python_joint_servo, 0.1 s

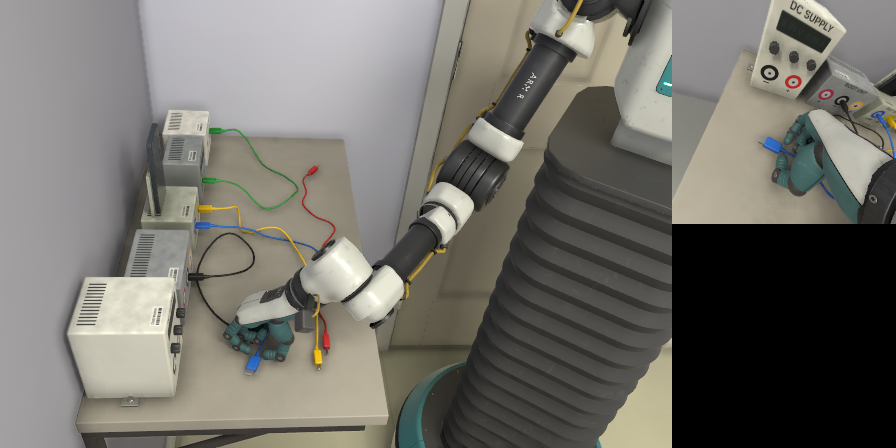R joints 20 11 63 -24 -64 82, 520 -417 -5, 17 5 -98, 29 -96 0, 8, tips 18 30 106, 18 64 108, 6 43 74, -10 40 66, -22 39 59. Torso joints 457. Base. Camera 991 -64 786, -68 -35 -65, -52 85 9
arm.servo_j([0.344, 0.195, 1.106, -0.420, -1.115, 1.424])
arm.gripper.move(0.008)
arm.move_thumb(0.018, 0.030, 0.106)
arm.move_index(0.018, 0.064, 0.108)
arm.move_middle(0.006, 0.043, 0.074)
arm.move_ring(-0.010, 0.040, 0.066)
arm.move_little(-0.022, 0.039, 0.059)
torso.move(0.457)
base.move(0.000, 0.000, 0.000)

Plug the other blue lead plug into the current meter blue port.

arm.servo_j([0.343, 0.195, 1.099, -0.420, -1.111, 1.426])
arm.gripper.move(0.002)
arm.move_thumb(0.018, 0.034, 0.106)
arm.move_index(0.018, 0.059, 0.108)
arm.move_little(-0.021, 0.039, 0.059)
